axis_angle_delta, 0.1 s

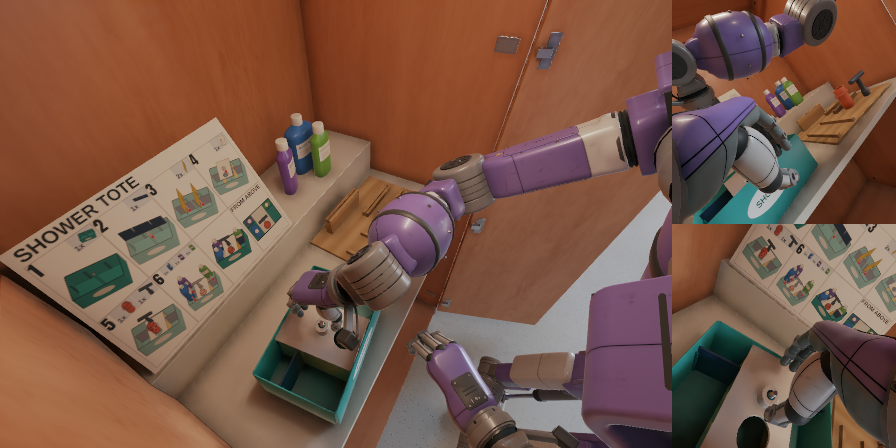R 453 157 153, 1 0 -100, 100 5 1, 57, tips 15 11 125, 21 83 125, 4 83 125, -13 83 122. L 248 110 127, 48 -34 -81, -66 47 -59, 26, tips 15 -27 124, 21 -68 125, 4 -67 125, -13 -67 122. Base. Camera 257 346 697, 39 -55 -74, -86 -51 -7

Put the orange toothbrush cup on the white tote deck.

right position: 0.0 0.0 0.1; rotation: -0.22 0.97 -0.06 0.2; gripper: 6.2; thumb: 0.0 -0.3 0.0; index: 0.0 0.2 0.0; middle: 0.0 0.3 0.0; ring: 0.0 0.2 0.0
left position: 0.0 0.0 0.0; gripper: 2.6; thumb: 0.0 0.0 0.0; middle: 0.0 0.0 0.0
base: 0.0 0.0 0.0
